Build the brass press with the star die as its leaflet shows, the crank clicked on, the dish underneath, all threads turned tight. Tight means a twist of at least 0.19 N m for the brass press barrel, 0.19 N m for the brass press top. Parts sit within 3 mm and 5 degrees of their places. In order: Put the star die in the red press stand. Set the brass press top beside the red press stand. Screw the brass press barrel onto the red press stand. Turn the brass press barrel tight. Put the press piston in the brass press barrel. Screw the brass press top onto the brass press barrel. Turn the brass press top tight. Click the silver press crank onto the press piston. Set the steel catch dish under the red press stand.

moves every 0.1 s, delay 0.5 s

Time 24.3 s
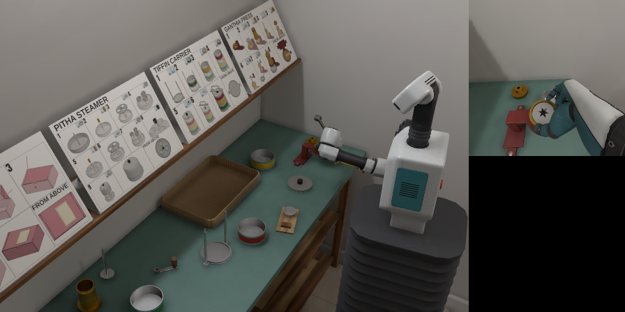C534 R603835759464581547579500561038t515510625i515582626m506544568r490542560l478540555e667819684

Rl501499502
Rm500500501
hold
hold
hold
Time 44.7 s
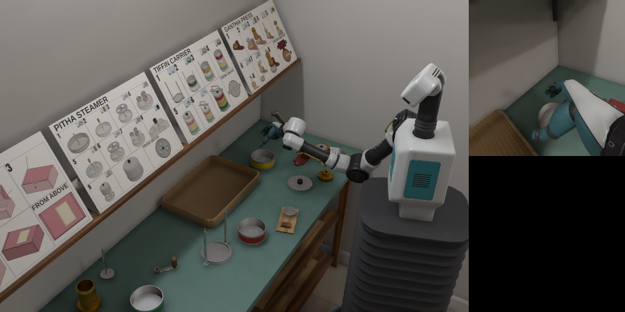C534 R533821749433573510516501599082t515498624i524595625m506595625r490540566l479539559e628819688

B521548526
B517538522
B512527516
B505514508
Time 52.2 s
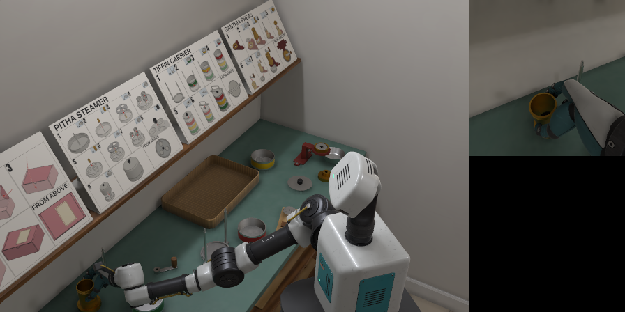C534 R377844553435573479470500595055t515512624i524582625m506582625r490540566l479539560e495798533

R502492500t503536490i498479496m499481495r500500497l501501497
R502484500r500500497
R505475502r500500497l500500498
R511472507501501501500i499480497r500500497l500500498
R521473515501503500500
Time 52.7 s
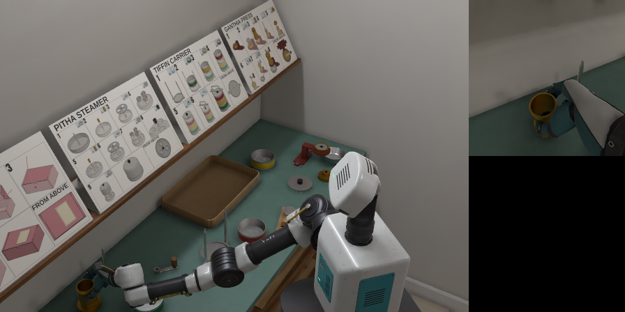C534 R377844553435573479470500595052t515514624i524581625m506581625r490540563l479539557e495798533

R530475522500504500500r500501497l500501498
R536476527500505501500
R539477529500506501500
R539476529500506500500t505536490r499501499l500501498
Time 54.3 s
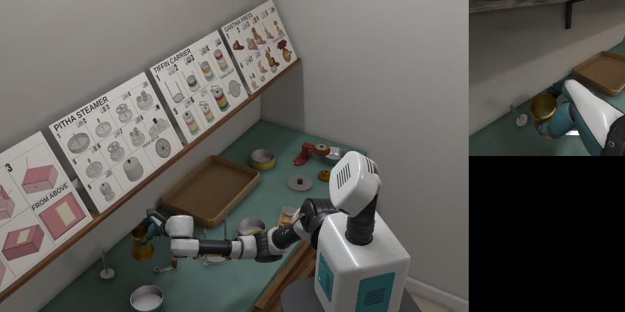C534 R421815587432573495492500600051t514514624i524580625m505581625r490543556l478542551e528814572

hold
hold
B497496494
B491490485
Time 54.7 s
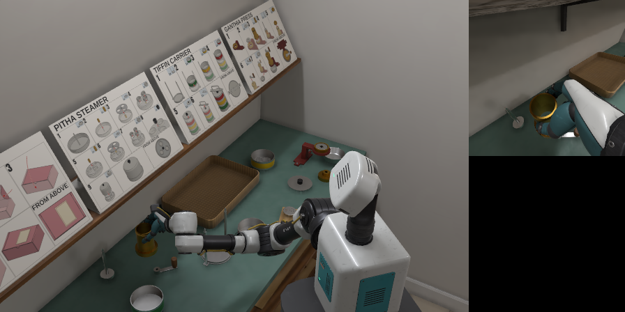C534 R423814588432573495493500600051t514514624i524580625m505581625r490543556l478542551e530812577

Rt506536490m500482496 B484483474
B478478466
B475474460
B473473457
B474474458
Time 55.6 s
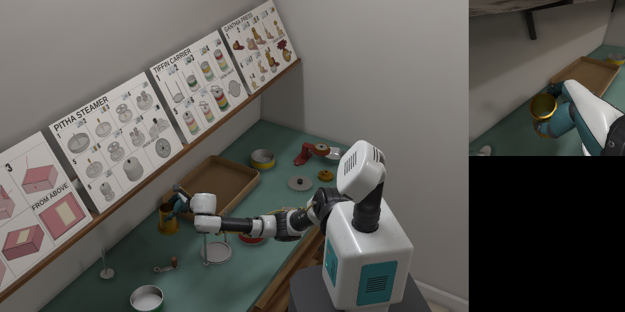C534 R444814620432573504506500600051t516514625i524580625m505580625r490543556l478542551e547812594

B497496494
B496493491
B492485481
B488478471
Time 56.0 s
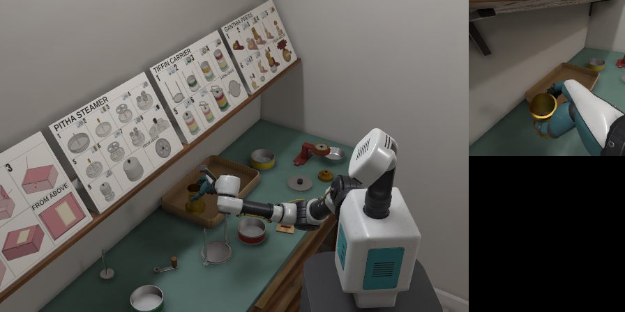C534 R466813645433573511516500599051t516514625i524580625m505580625r490543556l478542551e565813608

Rt503536490i498480496m501482495 B484472464
B482468459
B481467457
B482469459
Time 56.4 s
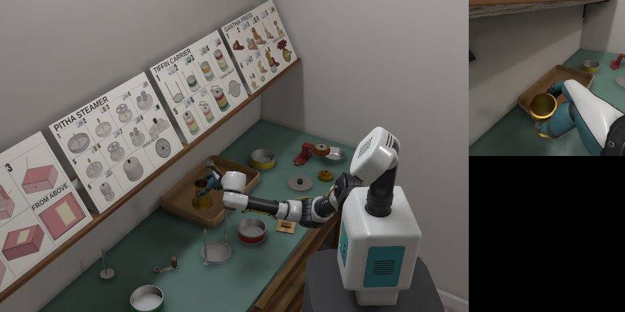C534 R471813651433573513519500598051t516514625i524580625m505580625r490543556l478542551e571813613

R499495495501500500500 B483472464
B486477470
R500496497 B491484479
B496492489
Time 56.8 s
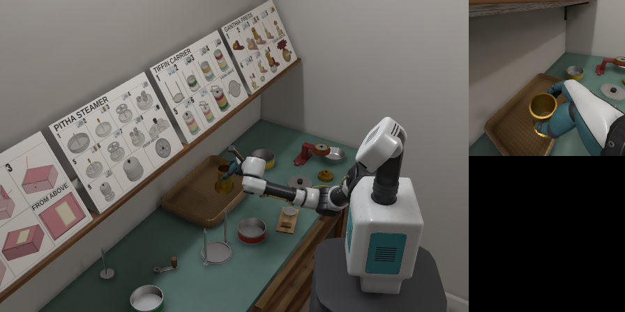C534 R496814679435573521531500595051t515514625i524580625m507580625r490543556l478542551e588812627

B498496493
B498491488
B495482478
B493473468
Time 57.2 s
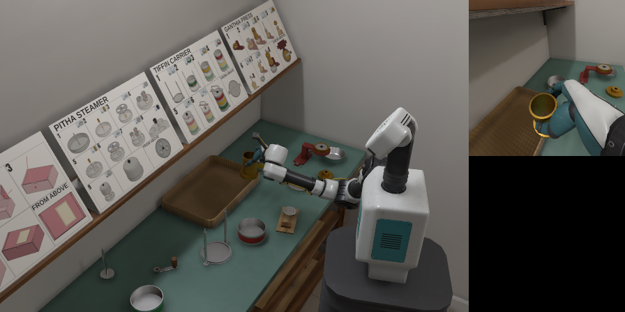C534 R519813699438573527540500592051t515514624i524580625m507580625r490543556l478542551e607813638

B490466461
B489463457
B489464456
B490466458
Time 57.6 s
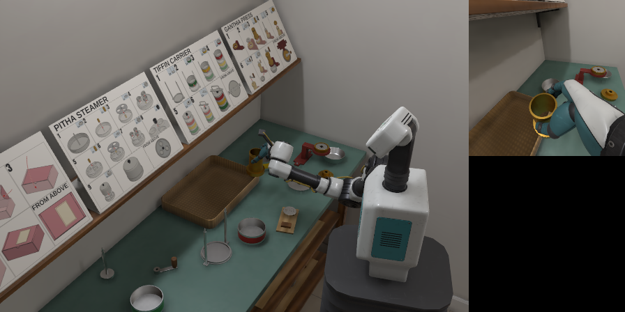C534 R525813704439573530543499590051t515514624i524579625m507580625r490543556l478542551e612813641

B492471465
B494479473
B496487483
hold
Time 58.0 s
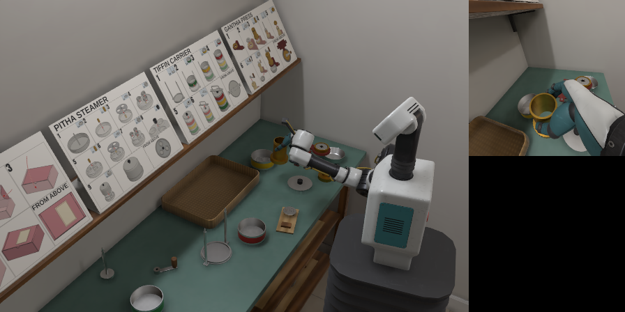C534 R555814729443573537554500584051t515514624i524580625m507580625r490543556l478542551e632812654

hold
hold
hold
hold
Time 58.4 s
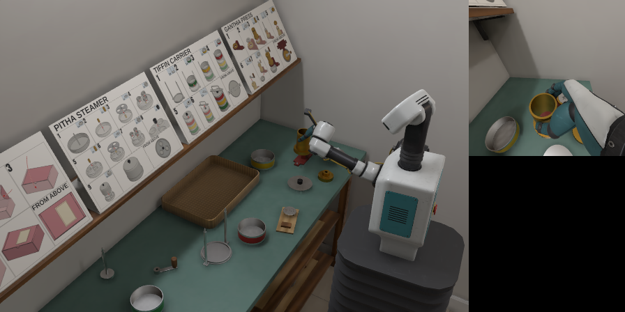C534 R580813743447573542562500578051t515514624i524580625m507580625r490543556l478542551e649813662

hold
hold
hold
hold
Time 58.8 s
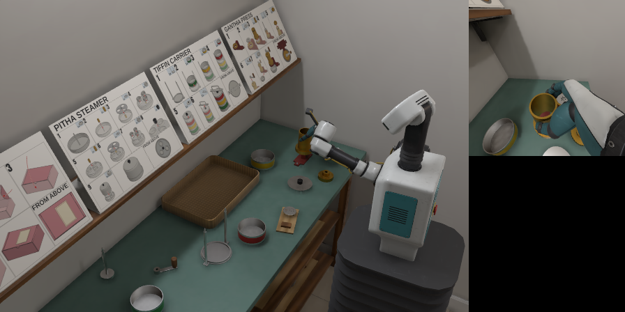C534 R579813742447573543562500578051t515514624i524579625m507580625r490543556l478542551e651813662

R508497503500502500500
R517498510500505500500
R527499517500509500500
R532500521500511500500
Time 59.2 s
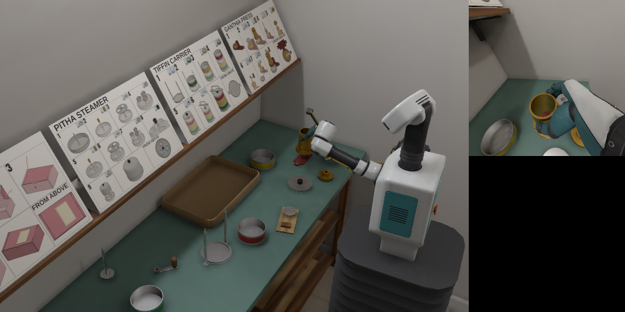C534 R580814743447573543562500578051t515514624i524579625m507580625r490543556l478542551e652812663

R534499522501511500500
R531499520501510500500
R524498515500508500500
R515498509500506500500
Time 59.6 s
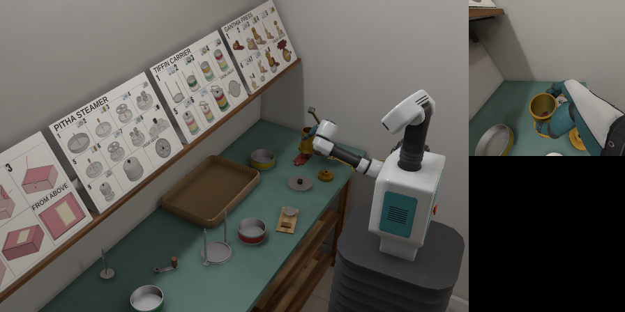C534 R585814746449573545566500575051t515514624i524579625m507580625r490543556l478542551e654811665

R507497503
R503497500t506537490m499482496
hold
hold
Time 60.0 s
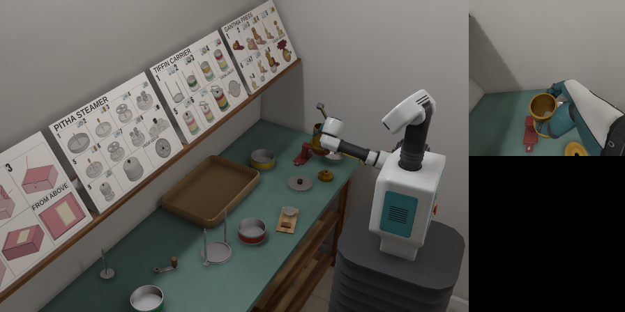C534 R599815756457573553577500564051t515514624i524579625m507580625r490543556l478542551e664803670

hold
hold
hold
Rt503537489m500483495
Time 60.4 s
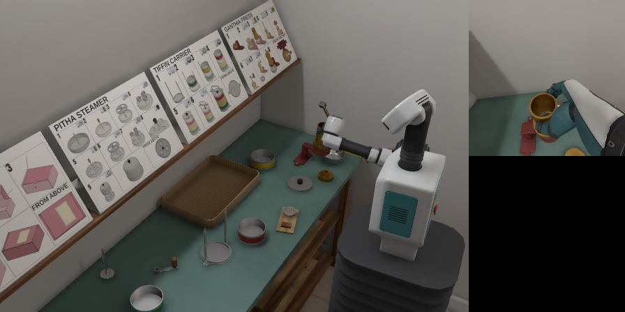C534 R602815758459573554579500561051t515514625i524580625m506580626r490543556l478542551e666801672

hold
R500496499
hold
hold
R500497498
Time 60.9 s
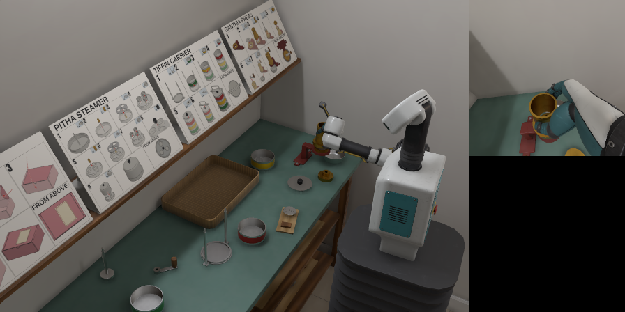C534 R602816758459573554579500561051t516514625i524580625m506580626r490543556l478542551e666801672

hold
R500497498
R500501498499500499500
R501505498498500498500
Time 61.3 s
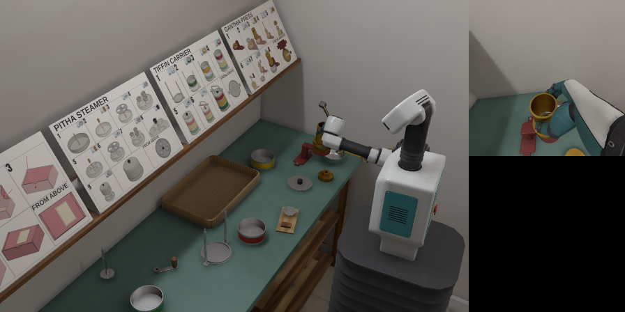C534 R602815759459573554579500561051t516514624i524580625m506580626r490543556l478542551e665801672

R501505498
R501503499t503537490
R500502498
R500502498
hold
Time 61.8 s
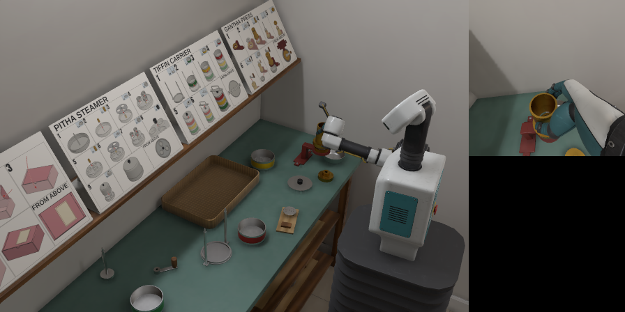C534 R602816758459574554579500561051t516514624i524580625m506580626r490543556l478542551e665801671

hold
hold
R501498498
R501500498500501500500
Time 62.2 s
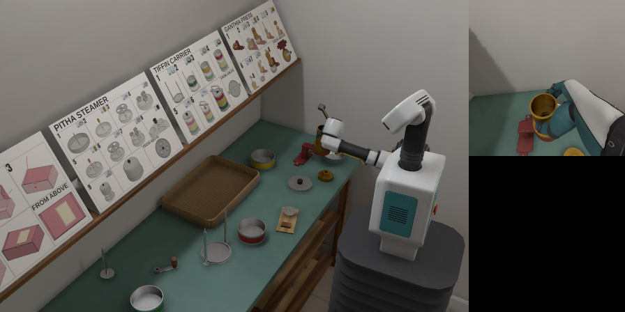C534 R602819758460575553579500561051t515514624i524580625m506580626r490543556l478542551e664803670

R500500498500507500500
R499498497500514500500
R498498496500517500500
R498498496500518500500
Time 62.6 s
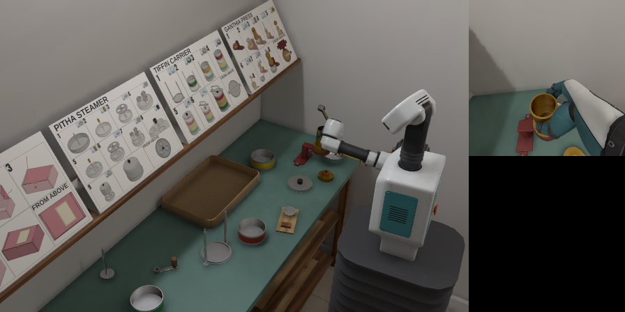C534 R602820758460575553579500561051t515514624i524580625m506580626r490543556l478542551e664803670

R499498496500518500500
R499498496500518500500
R498498497500518500500
R498497497500517500500
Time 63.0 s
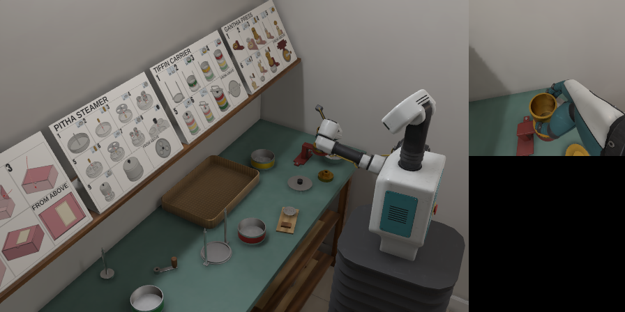C534 R602821759467575558587500550051t515514624i524580625m506580626r490543556l478542551e657807668

R499497497500510500500
hold
R500498497500501500500
hold
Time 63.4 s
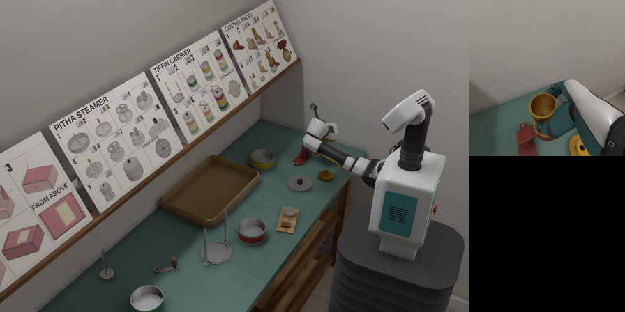C534 R602821759483575564597500525051t515514624i524580625m506580626r490543556l478542551e640809666

hold
R500499497t502528494i499486498m500486496
Rt500510499i500495500m500495499
Rt500499500i500501500m500501500
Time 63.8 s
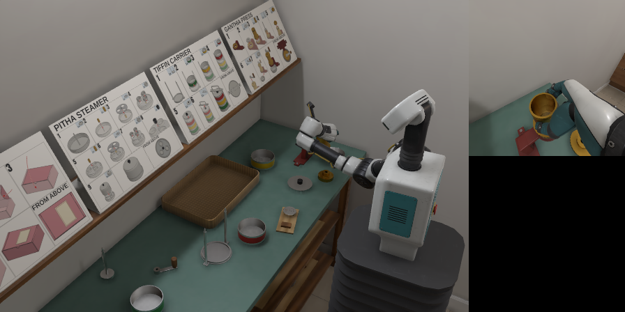C534 R602821759491575566599500513051t515514624i524580625m506580626r490543556l478542551e631808666

Rt500497500i500503500m500503500
Rt500495500i500505500m500505500
Rt500484499i499516499m500516499r500498504l500499504
Rt500487500i499515500m500512500l500499503
Rt500493500i499506500m500506500r500498507l501498506
R501498499i500498500m500499500r500500504l500500503
R501497499496499499500r500500504l500500503
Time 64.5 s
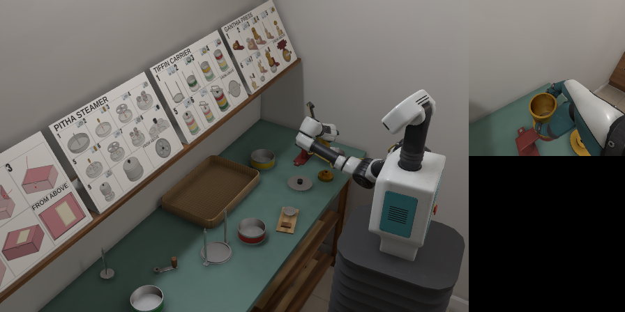C534 R602821758492575566599500513056t516512624i524582625m506583626r490543556l478542551e631808666

R501495500492498498500r500500502l500500502
R500493501488496497500t500501500r500500502
R500493501485495496500r500500502
R501492501483495495500l500500501
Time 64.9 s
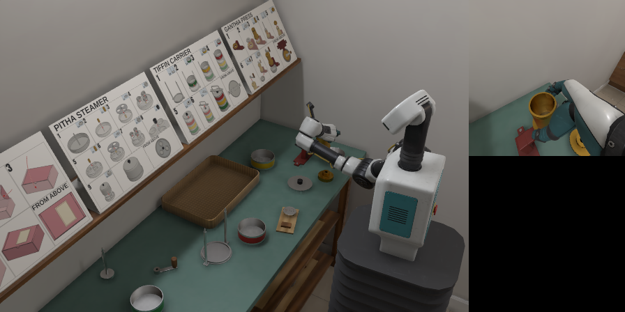C534 R601821758492575566599500513083t516498624i524597625m506595625r490541560l478540554e631808666

R500492501482495495500r500499501
R500492502481495496500
R500493502482495496500
R500494502482495495500l501499501
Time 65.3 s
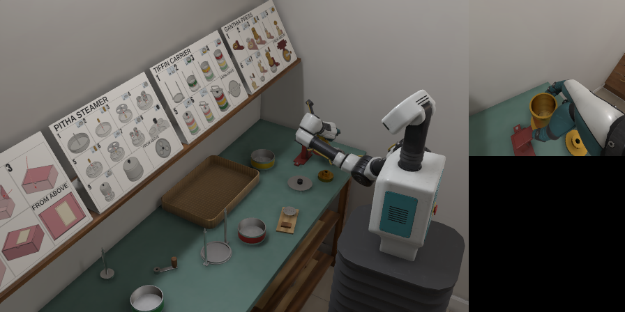C534 R601821758492582557599499516079t515500624i524593625m506594625r490541564l478540558e629805668

R500497501482495495500
R500498501485496496500
R500499501489495497500t499505500i500494500m500495500
R500499500494485498500
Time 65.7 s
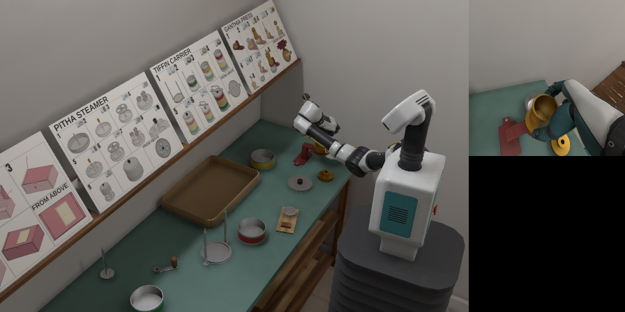C534 R601819759494595532597498524078t516500624i524593625m506594625r490540566l478540559e623797673

R501499498498474499500t500505500m500495500
R502498498500468500500t500505500i500497500
R502497499500462501500t500502500
R501498499500455501500t500499500i500501500
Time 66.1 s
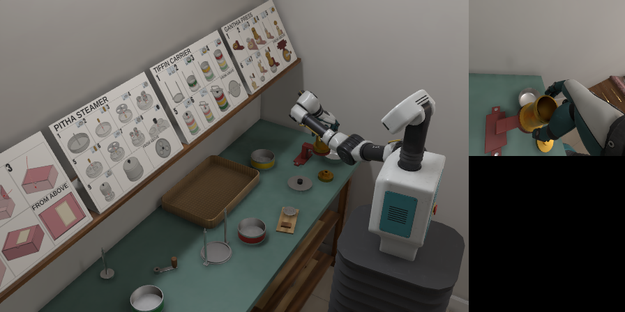C534 R601818759499600506595499531078t516500624i524593625m506594625r490540566l479539560e614786677

R500498499500450500500t500499500i500501500
R500498499501449500500t500499500
R500497499500449501500
R500497498499449501500
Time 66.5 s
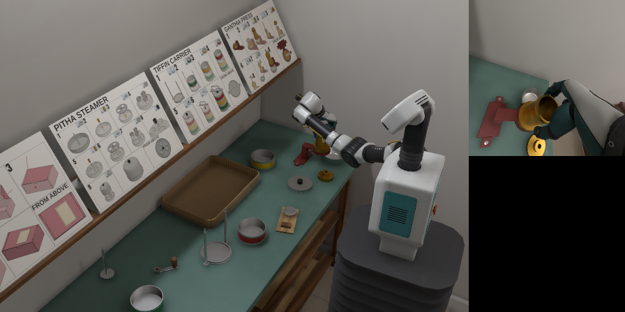C534 R601819759500600500579500561067t515506624i524587625m506588625r490540566l479539560e622792677

R499497498500451501500
R499497498500454501500
R500497499499459501500
R500496500499464502500
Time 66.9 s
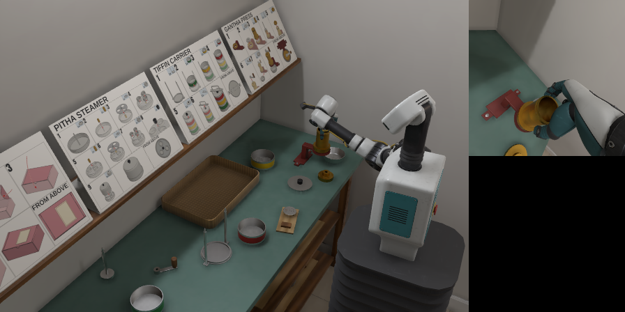C534 R602819760501600500520500598067t515506624i524587625m506588625r490540566l479539560e649796678

R500497501500467502500
R501497501501467501500
R501498500500466500500
R501498499500466500500
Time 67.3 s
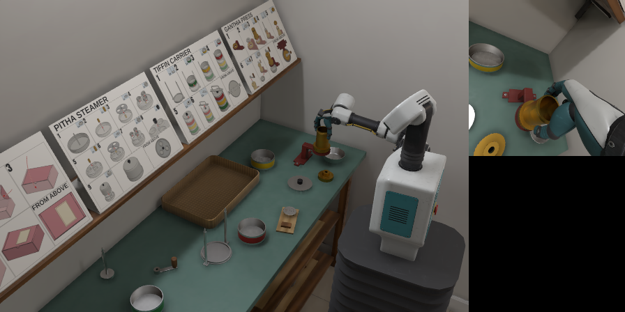C534 R602819759501600500448501586067t515506624i524587625m506588625r490540566l479539560e674777683

R499499498500470500500
R499499497500479500500
R500498497500486500500
R502498498501489500500
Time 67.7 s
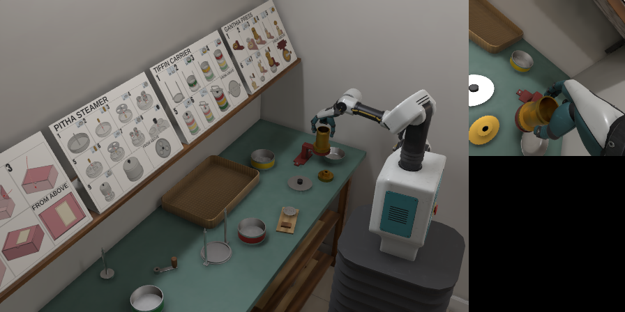C534 R602819759500600500413500549067t515506624i524587625m506588625r490540566l479539560e673772685

R501498498501489500500
R501498498501489499500
R501497498500490499500
R501498498500490500500
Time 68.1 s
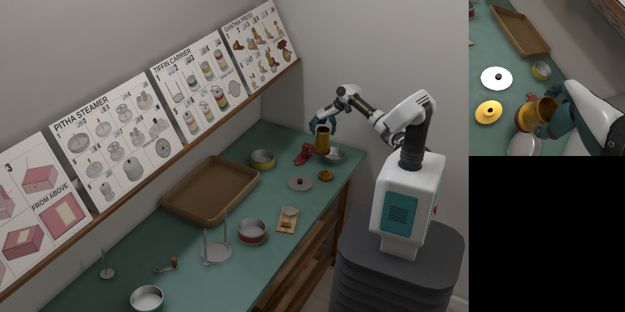C534 R601819759500600499400500509067t515506624i524587625m506588625r490540566l479539560e658777687

R501498499501490500500
R501498497500491500500t500507500i500492500m500493500
R500498495500496500500t500512500i500488500m500488500
R500498495500503499500i500488500m500488500
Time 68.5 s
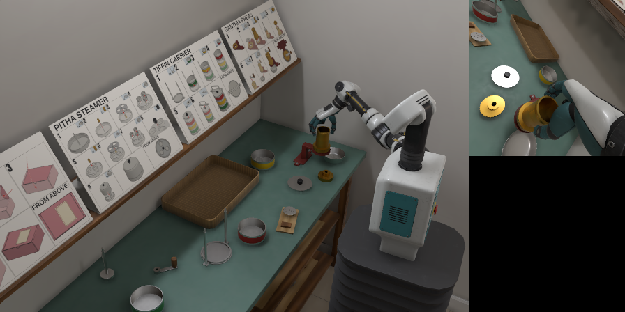C534 R601819760500600500400500492067t515506624i524587625m506588625r490540566l479539560e649776689

R503498496501510499500t500499500i500495500m500495500
R502498496500514500500t501503500i499498500m500498499
R502498496500516500500t502513499i499494499m500495498r500500498l500501498
R502497497500517500500t503522497i499490498m500490497r500500497l501500497
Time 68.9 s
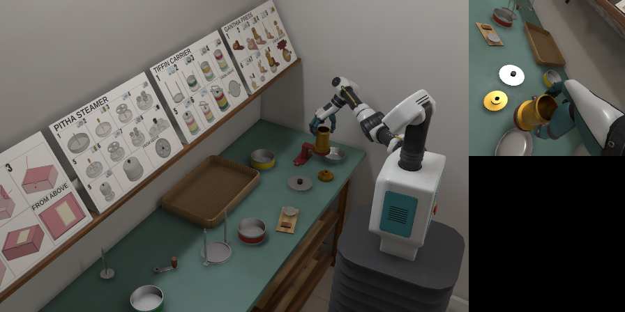C534 R602819760500600500403499477064t515507625i524586625m506587625r490540566l479539560e636767690

R501497497500518501500t503522497i499489499m500489498l501500497
R501497498500518501500t503522496i499487498m500487497r500500497l501500497
R501497498500523500500r500500497
R501497498500530500500t503522497l500500498
